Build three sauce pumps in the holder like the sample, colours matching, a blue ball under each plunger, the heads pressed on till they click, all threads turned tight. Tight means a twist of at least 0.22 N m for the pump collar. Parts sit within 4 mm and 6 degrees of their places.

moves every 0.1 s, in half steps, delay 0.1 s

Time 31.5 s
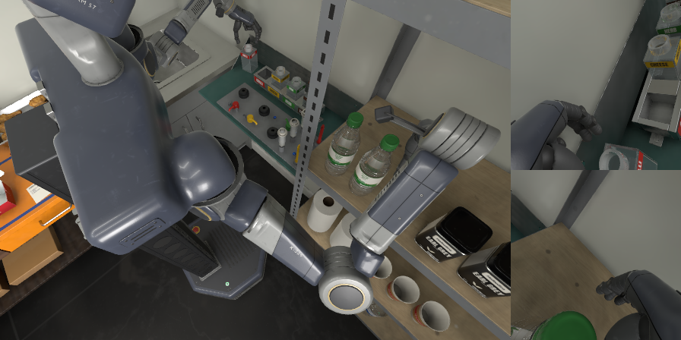C560 R574627328500600500558500581096t515488623i521606624m504606625r487607622l472604602e528630263 L475670507500600499400500496062t515492624i524415625m506415625r490459566l479461559e404636450

hold
hold
hold
L499500497
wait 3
L500506496t500495500i500505500m500505500
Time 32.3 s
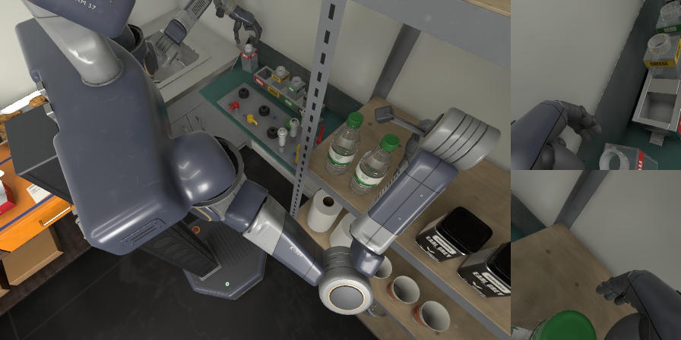C560 R574627328500600500558500581096t515488623i521606624m504606625r487607622l472604602e528630263 L475670507499600500400499496062t515492624i524415625m506415625r490459566l479461559e404636450

L500516496501500498500
L499526497t500495500i500505500m500505500
L499530497t500496500i500505500m500505500
L499526497t500496500i500505500m500505500
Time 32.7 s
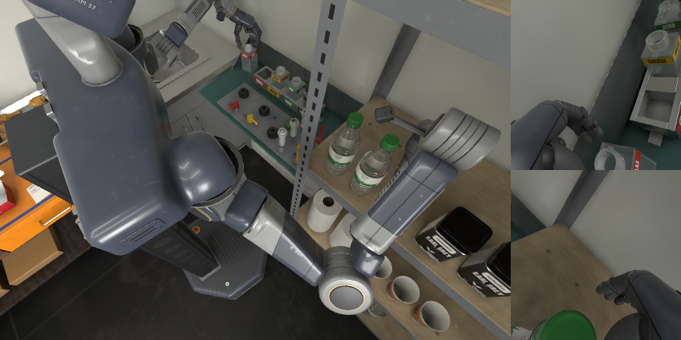C560 R574627328500600500558500581096t515488623i521606624m504606625r487607622l472604602e528630263 L475674506500600500400500496052t515487624i524420625m506420625r490459566l479461559e404639449

L497520497t500496500i500505500m500505500
Lt500496500i500505500m500505500
L498502499t500496500i500505500m500505500
L498498499t500496500i500505500m500505500
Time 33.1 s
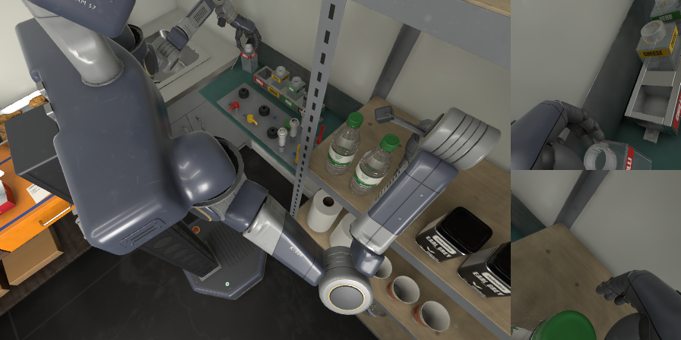C560 R574627328500600500558500581096t515488623i521606624m504606625r487607622l472604602e528630263 L475678506500600500400500496041t515483624i524426625m506426625r490459566l479461559e404640448

Lt500496500i500505500m500505500
Lt500496500i500505500m500505500
Lt500496500i500505500m501505500
Lt500495500i500505500m501500500
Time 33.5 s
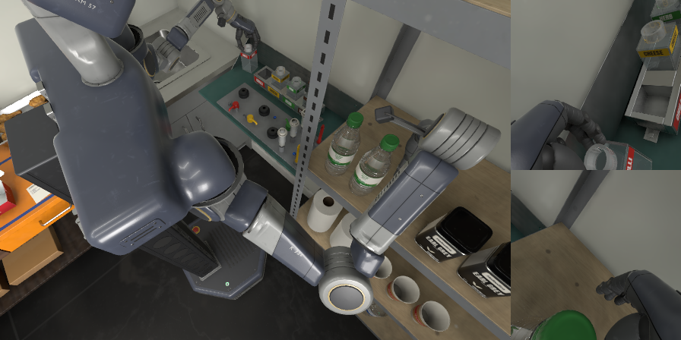C560 R574627328500600500558500581096t515488623i521606624m504606625r487607622l472604602e528630263 L475678506500600500400500496032t515479624i524432625m506432625r490459566l479461559e404640448

Lt500501500i500503500
Lt500492498i499503499m500504498r500500499
Lt501484496i499507498m499509497r500500497l500500497
Lt501488497i499505498m499506498
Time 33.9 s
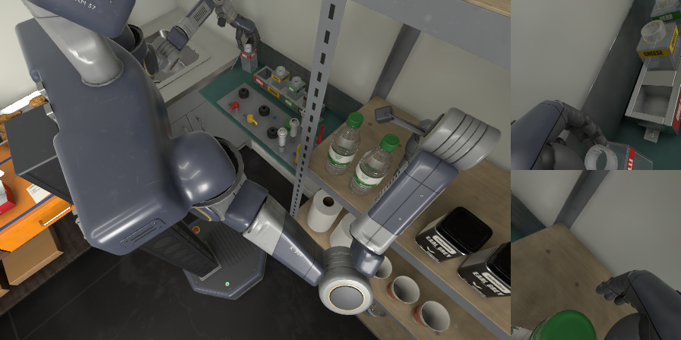C560 R574627328500600500558500581096t515488623i521606624m504606625r487607622l472604602e528630263 L475678506500600500400500496030t515478624i524434626m507432625r490459566l479461559e404640448

Lt501488498r500500497
Lt501486497i499506498m500507498r500500497l501500498
Lt501485497i499507498l501499498
Lr500500497l501499498
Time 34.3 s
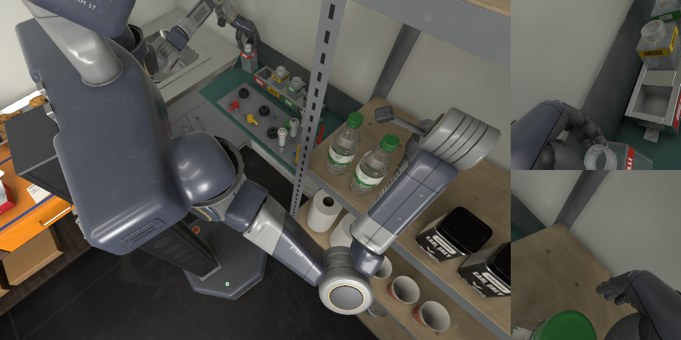C560 R574627328500600500558500581096t515488623i521606624m504606625r487607622l472604602e528630263 L475678506500600500400500496029t515477624i524434625m506433625r491460561l479460555e404640448

Lr500500497l500500498
Ll500500498
L498496499r499499497l500500498e496492505
L499484497
L501466494501502498500
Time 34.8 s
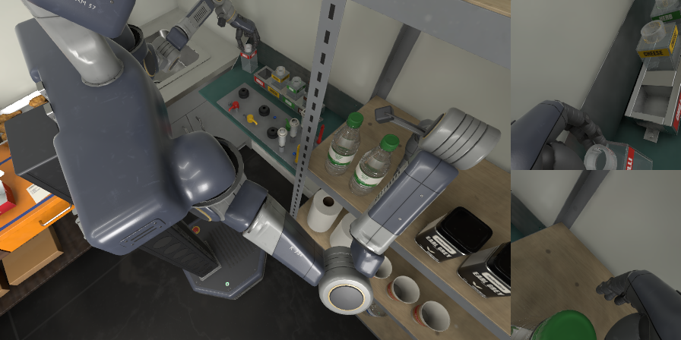C560 R574627328500600500558500581096t515488623i521606624m504606625r487607622l472604602e528630263 L475677506500600500400500496029t515477624i524434625m506432625r490459558l479460552e403639448

L510448478501506494500r500499499l500499499
L523436460502512490500t501484496i499508498m500508497
L533442440500516489500t501482496i499509498m500509497r500499499
L544454428501516487500t501480495m499510497r500499499l500499499
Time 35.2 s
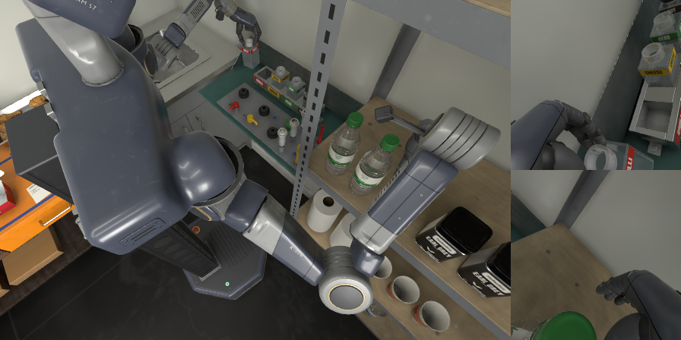C560 R574627328500600500558500581096t515488623i521606624m504606625r487607622l472604602e528630263 L479666500505600501400505502028t515477624i524434625m507433625r490458557l478459551e403639448

L548472423501516487500t501479494i499510497m499510496
L543488429500516489500r500499499e506520487
L530504448499510493500
L516514470498504495500
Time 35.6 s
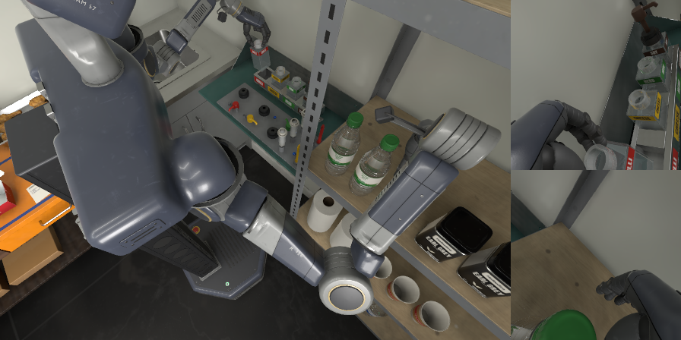C560 R574627328500600500558500581096t515488623i521606624m504606625r487607622l472604602e528630263 L489661485513599501402513514028t515476624i524435625m506433625r490457556l478458551e403644445

L506512487499502497500
L500504496
hold
hold
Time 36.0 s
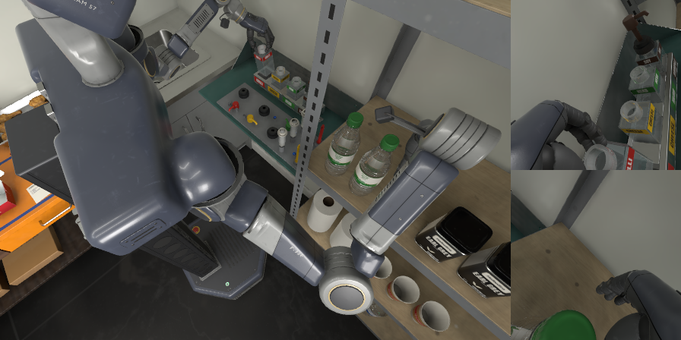C560 R574627328500600500558500581096t515488623i521606624m504606625r487607622l472604602e528630263 L491664482515599500402515515028t515476624i524435625m506433625r490457556l478458551e404646444

hold
L499502497
L499504497
L497506497500498500500
L496506498
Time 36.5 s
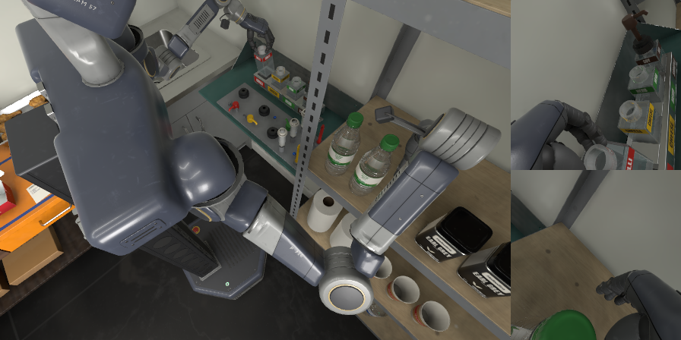C560 R574627328500600500558500581096t515488623i521606624m504606625r487607622l472604602e528630263 L491664482515599500402515515028t515476624i524435625m506433625r490457556l478458551e404646444

L496508498
L496508498
L494504499
L491500500
